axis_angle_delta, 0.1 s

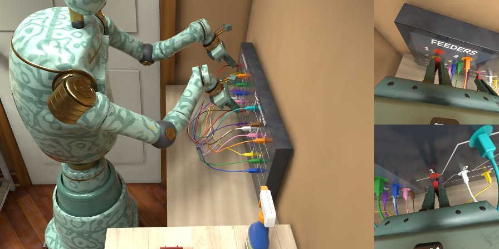R 614 35 151, 71 -6 -71, -9 -100 0, 11. L 627 226 240, 70 -2 -71, -3 -100 0, 11. Base. Camera 257 -1037 1026, 11 74 -66, 99 -12 4

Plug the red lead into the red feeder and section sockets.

right position: 0.4 0.0 -0.1; gripper: 0.0
left position: 0.6 0.0 0.0; rotation: -0.68 -0.36 -0.64 0.1; gripper: 0.0
base: 0.0 0.0 0.0
